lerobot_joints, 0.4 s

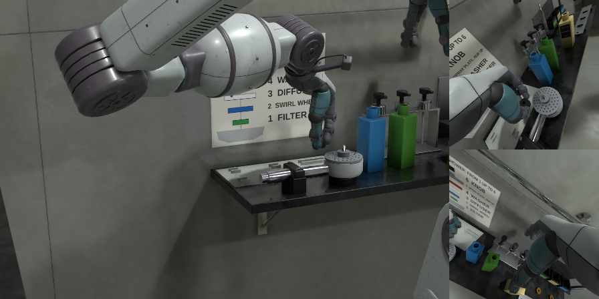R joints 28 56 -18 137 38 -88 46, 528 -278 272, 0 0 -100, 100 0 0, 119, tips 21 -14 152, 30 130 154, 6 130 155. L joints 56 41 -74 119 31 -60 36, 525 -8 94, 0 0 -100, -74 67 0, 18, tips 22 -39 152, 34 -78 154, 8 -78 154. Torso joints 540. Camera -813 755 532, 89 -36 -29, -38 -92 -2
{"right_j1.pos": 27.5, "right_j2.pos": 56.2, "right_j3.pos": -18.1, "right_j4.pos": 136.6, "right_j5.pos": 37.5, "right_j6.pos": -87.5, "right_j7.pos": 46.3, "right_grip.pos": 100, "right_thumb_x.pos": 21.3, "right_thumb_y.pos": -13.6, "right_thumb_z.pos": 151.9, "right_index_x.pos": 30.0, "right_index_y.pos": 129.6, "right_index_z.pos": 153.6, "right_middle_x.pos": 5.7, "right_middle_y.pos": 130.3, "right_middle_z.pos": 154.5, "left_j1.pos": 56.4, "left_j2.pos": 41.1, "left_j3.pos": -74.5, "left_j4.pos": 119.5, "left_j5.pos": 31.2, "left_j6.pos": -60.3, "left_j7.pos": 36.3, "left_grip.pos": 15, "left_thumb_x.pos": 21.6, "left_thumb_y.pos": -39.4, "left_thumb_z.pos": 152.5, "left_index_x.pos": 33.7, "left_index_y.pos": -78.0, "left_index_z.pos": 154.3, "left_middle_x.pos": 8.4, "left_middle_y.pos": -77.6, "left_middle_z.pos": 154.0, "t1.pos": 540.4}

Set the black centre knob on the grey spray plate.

{"right_j1.pos": 27.6, "right_j2.pos": 56.2, "right_j3.pos": -18.1, "right_j4.pos": 136.6, "right_j5.pos": 37.5, "right_j6.pos": -87.6, "right_j7.pos": 46.3, "right_grip.pos": 100, "right_thumb_x.pos": 21.2, "right_thumb_y.pos": -13.5, "right_thumb_z.pos": 151.9, "right_index_x.pos": 30.0, "right_index_y.pos": 129.5, "right_index_z.pos": 153.6, "right_middle_x.pos": 5.7, "right_middle_y.pos": 130.2, "right_middle_z.pos": 154.5, "left_j1.pos": 52.6, "left_j2.pos": 36.5, "left_j3.pos": -71.9, "left_j4.pos": 124.3, "left_j5.pos": 19.1, "left_j6.pos": -76.5, "left_j7.pos": 54.6, "left_grip.pos": 3, "left_thumb_x.pos": 22.6, "left_thumb_y.pos": -52.9, "left_thumb_z.pos": 148.4, "left_index_x.pos": 32.5, "left_index_y.pos": -71.1, "left_index_z.pos": 152.3, "left_middle_x.pos": 8.5, "left_middle_y.pos": -71.2, "left_middle_z.pos": 151.5, "t1.pos": 540.1}
